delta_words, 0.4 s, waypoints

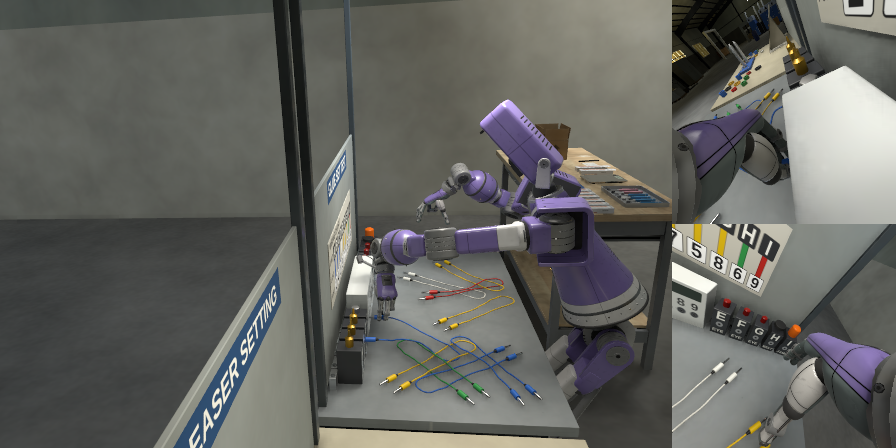R 360 675 1992, 0 100 0, -89 0 45, 96, tips 15 -12 123, 23 106 124, 6 106 125, -10 40 66. L 108 838 1524, -8 100 0, -11 -1 99, 8, tips 13 -34 125, 25 -57 127, 6 -58 125, -10 -42 57. Base. Camera 899, -2 32 95, 100 5 0

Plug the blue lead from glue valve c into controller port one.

R left 1t500500500i500500500m500500500r500500500 L left 8 up 1 away 1 tipaway 0 close 8t504484495i498510497m500506498r500500500 B499500500
